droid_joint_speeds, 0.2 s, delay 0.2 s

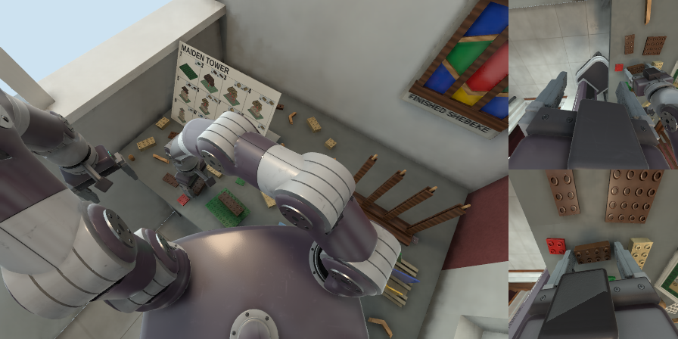R joints -50 48 36 59 0 37 -11, 365 175 24, 0 0 -100, 87 -49 0, 75. L joints 35 -2 22 124 1 35 -1, 281 343 222, 0 -1 -100, 57 -82 1, 94. Torso joints 688. Base. Camera 6 -1 784, 47 -3 -88, -6 -100 0

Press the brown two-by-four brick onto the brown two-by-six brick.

[0.01, 0.03, -0.01, -0.02, 0.00, 0.02, -0.01, 0.62, 0.00, 0.00, 0.00, 0.00, 0.00, 0.00, 0.00, 0.00, 0.000, 0.000, 0.000, 0.00]
